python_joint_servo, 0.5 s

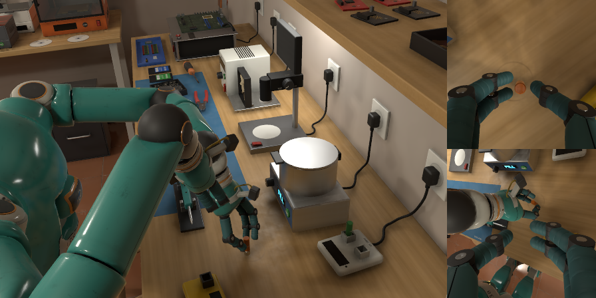R joints 91 92 -31 120 -65 78 -44, 454 -196 255, 28 47 -84, 27 -87 -40, 21, tips 0 -20 146, 12 19 147, -12 18 146. L joints 106 25 -66 89 -113 82 -44, 527 -122 47, 28 -22 -93, -63 -78 0, 21, tips 0 20 146, 12 -18 147, -12 -18 147. Torso joints 393. Camera 389 -846 747, 12 84 -53, 98 -19 -7
right.servo_j([1.582, 1.609, -0.540, 2.087, -1.135, 1.363, -0.770])
right.gripper.move(0.021)
right.move_thumb(0.000, -0.020, 0.146)
right.move_index(0.012, 0.019, 0.147)
right.move_middle(-0.012, 0.018, 0.146)
left.servo_j([1.846, 0.437, -1.148, 1.547, -1.976, 1.438, -0.774])
left.gripper.move(0.021)
left.move_thumb(0.000, 0.020, 0.146)
left.move_index(0.012, -0.018, 0.147)
left.move_middle(-0.012, -0.018, 0.147)
torso.move(0.393)

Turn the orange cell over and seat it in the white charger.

right.move_index(0.012, 0.020, 0.147)
right.move_middle(-0.012, 0.020, 0.146)
left.servo_j([1.839, 0.437, -1.152, 1.548, -1.984, 1.431, -0.772])
